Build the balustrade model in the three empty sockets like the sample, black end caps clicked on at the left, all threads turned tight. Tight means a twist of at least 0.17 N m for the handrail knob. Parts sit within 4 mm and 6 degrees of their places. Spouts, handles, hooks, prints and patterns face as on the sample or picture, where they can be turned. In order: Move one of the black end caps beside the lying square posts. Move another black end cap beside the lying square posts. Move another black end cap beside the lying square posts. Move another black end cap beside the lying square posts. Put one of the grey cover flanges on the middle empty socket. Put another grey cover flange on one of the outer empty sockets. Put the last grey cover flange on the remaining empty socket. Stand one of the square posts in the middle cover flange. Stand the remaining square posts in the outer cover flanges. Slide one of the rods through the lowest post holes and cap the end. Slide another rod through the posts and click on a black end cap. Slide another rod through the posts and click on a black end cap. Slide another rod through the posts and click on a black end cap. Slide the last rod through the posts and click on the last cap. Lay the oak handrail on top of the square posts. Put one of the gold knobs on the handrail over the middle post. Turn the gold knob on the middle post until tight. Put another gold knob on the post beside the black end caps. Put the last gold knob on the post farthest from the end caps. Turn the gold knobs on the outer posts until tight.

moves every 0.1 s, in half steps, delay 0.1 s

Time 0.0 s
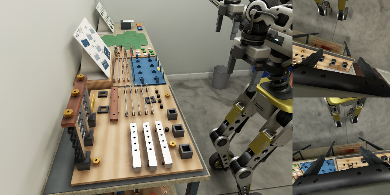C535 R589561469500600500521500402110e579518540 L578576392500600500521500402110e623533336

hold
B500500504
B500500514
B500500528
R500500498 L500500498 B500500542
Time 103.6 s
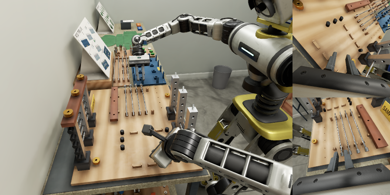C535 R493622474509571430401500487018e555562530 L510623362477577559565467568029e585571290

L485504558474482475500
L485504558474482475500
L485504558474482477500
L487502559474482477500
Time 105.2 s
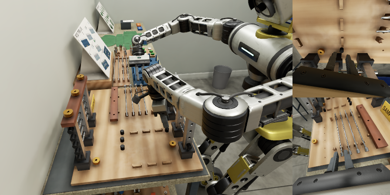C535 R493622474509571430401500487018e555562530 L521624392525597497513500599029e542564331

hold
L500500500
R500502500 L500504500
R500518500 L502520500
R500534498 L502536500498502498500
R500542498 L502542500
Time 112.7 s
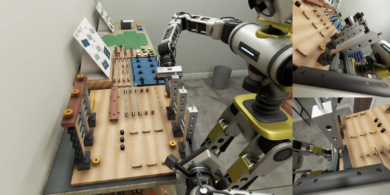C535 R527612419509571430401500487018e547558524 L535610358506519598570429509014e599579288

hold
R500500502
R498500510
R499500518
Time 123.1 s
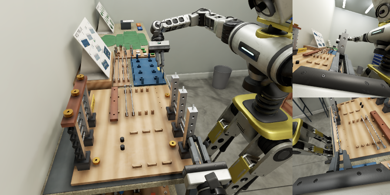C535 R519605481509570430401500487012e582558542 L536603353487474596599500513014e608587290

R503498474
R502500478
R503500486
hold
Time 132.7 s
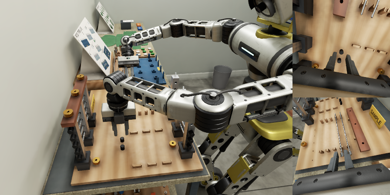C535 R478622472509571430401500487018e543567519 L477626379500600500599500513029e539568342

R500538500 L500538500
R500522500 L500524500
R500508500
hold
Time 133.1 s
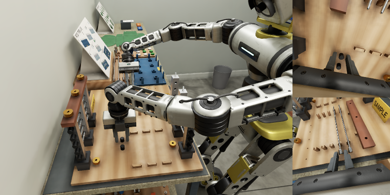C535 R479630472509571430401500487018e542570517 L477633379500600500599500513029e539571343

R500500500500500500482 L500498500500500500471
hold
hold
hold
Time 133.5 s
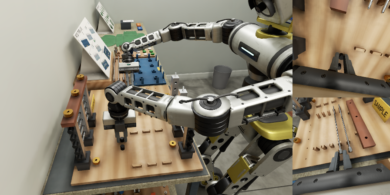C535 R479631472509571430401500487012e542570517 L477633378500600500599500513014e539571343

R500498500 L500498500
R500484500 L502480500502500500500
R502466500 L504460499504500501500
R514448503 L514446490512500502500
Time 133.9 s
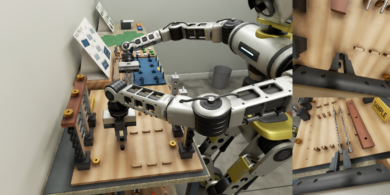C535 R478628472509571430401500487012e542570518 L477631379500600501599500513014e539571342

R529438506 L528444481522500502500
R553438510 L538452473532500502500
R571442514 L544466472538500503500
R582448518 L546474470540500504500
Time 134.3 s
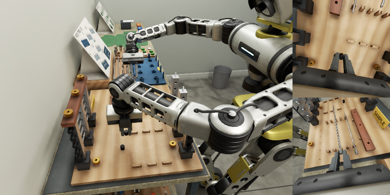C535 R487616474509571430401500487012e549564525 L483620374497598518599501513014e544569328

R586450519 L546474470540500504500
R586452519 L545474470538500503500
R584452516 L545474470538500503500
R579454515 L546474470538500503500
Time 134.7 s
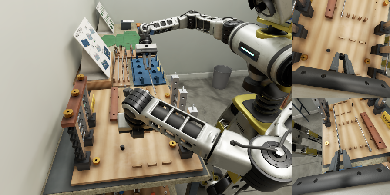C535 R504606478509571430401500487012e566560537 L493614368493589545599501513014e557573309

R571458514 L547472468540500504500
R555470513 L545472468540502504500
R535480509 L545472468538502503500
R518490503 L545470468538500505500
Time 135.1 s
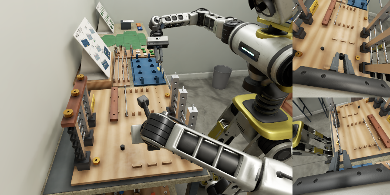C535 R518598481509571430401500487012e581558541 L503608362491572569599500513014e572577297

R506496501500500500500 L545470468538500505500
L546472470540500504500
L548474475540500504500
L551476479538500503500
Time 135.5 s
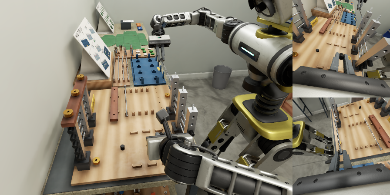C535 R519597481509571430401500487012e583557542 L513602355488550586599500514014e588578291

L554476484538502503500
L557480491540502504500
L560484497540502504500
L559488501538500505500
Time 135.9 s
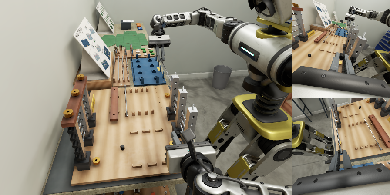C535 R519597481509571430401500487012e583557542 L525598352487523596599500513014e601576287

L554488504534500504500
L540492504524500503500
L526496503516502501500
L512498502
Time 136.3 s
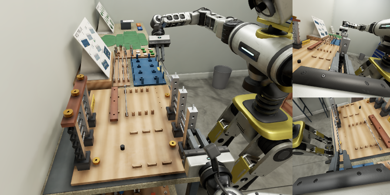C535 R519597481509571430401500487012e583557542 L535596353486502599599500514014e610573285

L504500501504500501500
hold
L500500500500500500500
R500500498
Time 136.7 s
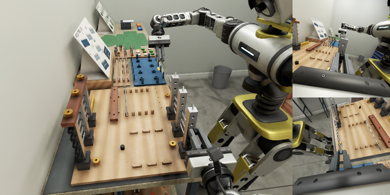C535 R519597481509571430401500487012e583557542 L536595353487499599599500513014e610573286

R502500490
R506500481
R505500476
R505498476
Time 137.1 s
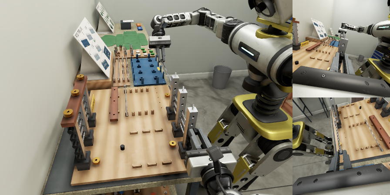C535 R520597479509571430401500487012e583557542 L536595353487500599599500513014e610573286

R503498486
hold
R500500500
hold
R499500496
R501500482
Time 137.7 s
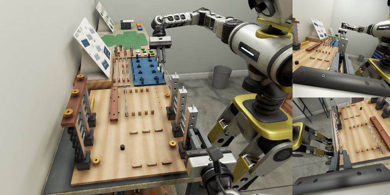C535 R520597476509571430401500487012e582558542 L536595353487500599599500513014e610573285

R505500462
R507500442
R508500428
R509498422
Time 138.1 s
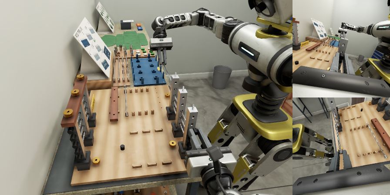C535 R521597469509571430401500487012e580558541 L536595353487500599599500513014e610573285

R509498420
R509500420e458496488 Le500500500
R509500422
R509498422
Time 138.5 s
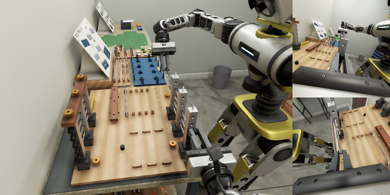C535 R523597452509571430401500487012e572558539 L536595353487500599599500513014e610573286

R509500422
R509500422
R509498422
R508498428 L501500506
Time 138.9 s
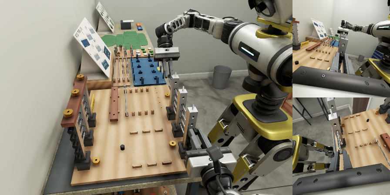C535 R525597435509571430401500487012e560558534 L536595353487500599599500513014e610573286

R506498438e451492468 L500500512
R504500456 L499500516
R503500472 L499500516
R504500480 L499500516
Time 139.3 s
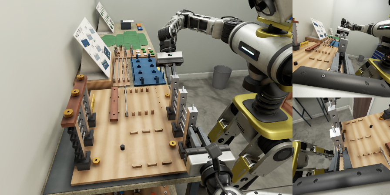C535 R527597422509571430401500487012e550557527 L536595355487500599599500513014e610573286

R503500484500500500510 L499500514
R502500490500500500509 L498500508
hold
hold
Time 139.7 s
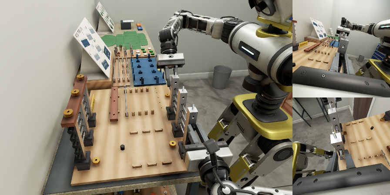C535 R528597419509571430401500487021e548557525 L535596358487500599599500513014e609575286

R500500502
R498500510
R499500518
R498500520
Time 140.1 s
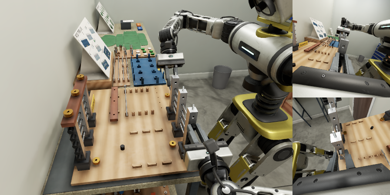C535 R527597420509571430401500487021e548557525 L535595358487500599599500513014e609575286

R499500518
R498500512
hold
hold
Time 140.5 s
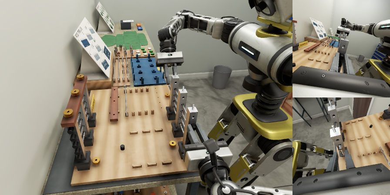C535 R527597423509571430401500487021e551557528 L535595358487500599599500513014e609575286

R500500500500500500479
hold
hold
hold
R500500498
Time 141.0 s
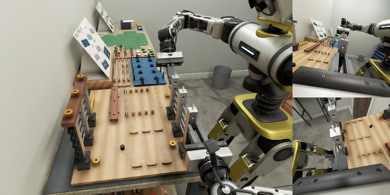C535 R527597423509571430401500487000e551557528 L535595358487500599599500513014e609574286

R502500492
R501500486
R501500484 L499500506
R501500484 L499500514
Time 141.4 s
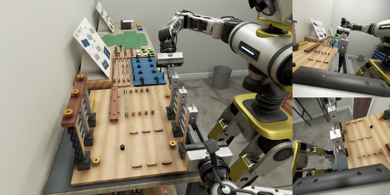C535 R527597421509571430401500487000e550557527 L535595358487500599599500513014e609574286

R503498482 L498500520
R505498476 L499498528
R506498469 L499498535
R507498463 L500498541
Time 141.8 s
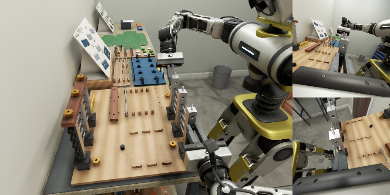C535 R527597421508573432401500488000e549557526 L535596358486500599599500514014e609575286

R509498463
L501498539
hold
hold
R506498481 L502498521
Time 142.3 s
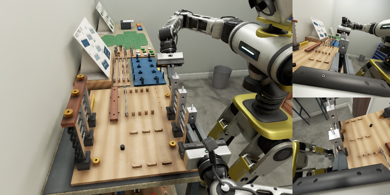C535 R527597421508574433401500488000e548556525 L534596359486501599599500514014e609575286

R505498495 L505498507502502500510
R504502499 L503498505
R502502498 L500500498
hold
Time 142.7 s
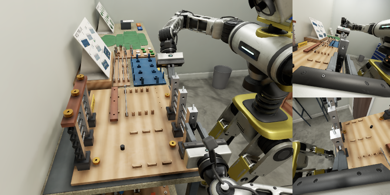C535 R527597421509571431401500487000e549557526 L535595360487500599599500513024e609575286

hold
hold
R498488512 L502498480498500500500
R491480527500500500527 L503492462494500499500
R473486544 L505476464484500497500
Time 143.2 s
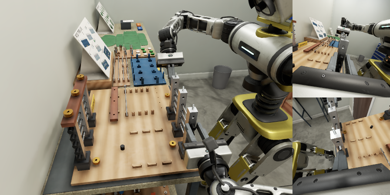C535 R527596422509571430401500487000e550557527 L535595358487500599599500513024e609574286

R455504554 L502460478474500497505
R439522562 L491462492466500497500
R429534562 L481476502464500495500
R425540561 L467500512462500495500
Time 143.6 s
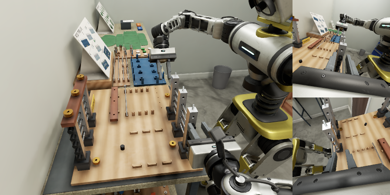C535 R518597432509571430401500487027e555558530 L535589353487518598599500513029e612566284

R425540563e491508494 L454522516462500495500
R425540563500500500500e487506491 L446536518462500495500e432544513
R425538563 L441542519462500495500
R427540561 L441542519462500497500
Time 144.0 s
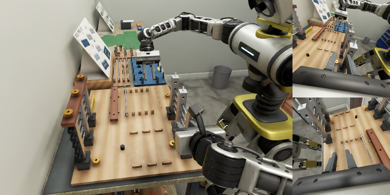C535 R502605446509571430401500487027e553561529 L527592356489544589599500513029e602573286

R427542561 L443542520462498497500
R425540563 L444542518460498496500
R425538563 L442542515460500496500
R429538560 L442540515462500497500
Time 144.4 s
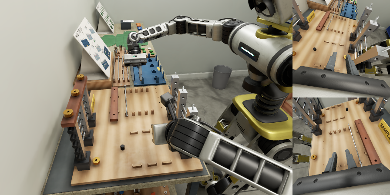C535 R487613459510571430401500487027e547564524 L514601360490567573599500513029e585577291

R437536553 L444540516462500497500
R451526542 L444540516462500497500
R466516528 L444538516462500497500
R483508515 L444538516462498497500
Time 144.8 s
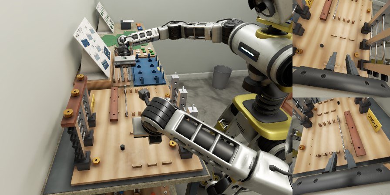C535 R473620469510571430401501487027e539568514 L502609363493585552599500513029e568577301

R493504505 L444536516460498496500
R498502500500500500500 L444536514460500494500
R500500500 L444536514462500495500
L446534514464500497500
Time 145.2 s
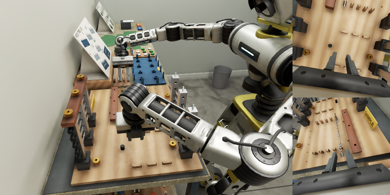C535 R471622471509571430401500487027e537569511 L490617366497597526599499513029e553574315

L453528513468500498500
L464522509476500499500
L477514506484500499500
L487508502
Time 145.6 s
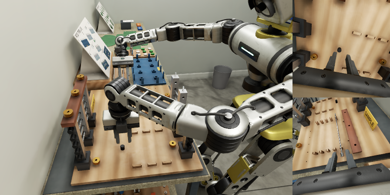C535 R471621471509571430401500487027e537569511 L480623368500600503599500513029e543571331

L496502501
hold
hold
R500520500 L502518502
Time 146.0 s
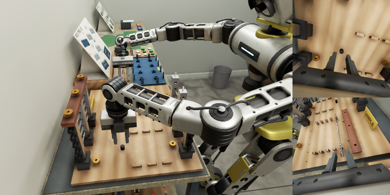C535 R471621471509571430401500487027e537569511 L478624369500600500599500513029e542570334

R502538500 L502536502
R502544500 L502546502
R500538500 L500540502
R500524500 L500524500
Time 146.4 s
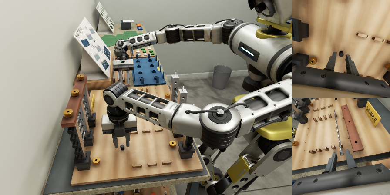C535 R471627471510571430401501487027e536572510 L479630369500600500599500513029e542573335

L500508500
hold
R500500500500500500473 L500500500500500502471
L500500500
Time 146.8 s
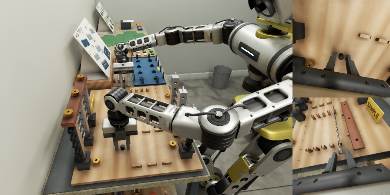C535 R471631471509571430401500487027e536574509 L479633369500600500599500513029e542575335

hold
hold
R500496500 L500496500
R500480500 L500480500
R504460501 L502460498502500498500
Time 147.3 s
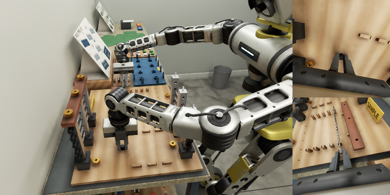C535 R471630471509571430401500487012e536574509 L479633369499600500599501513014e542575335

R522440504 L516444493512502500500
R541428508e543458563 L527438487524500503500
R567428513 L538446483532500504500
R584434516 L542458482536500503500
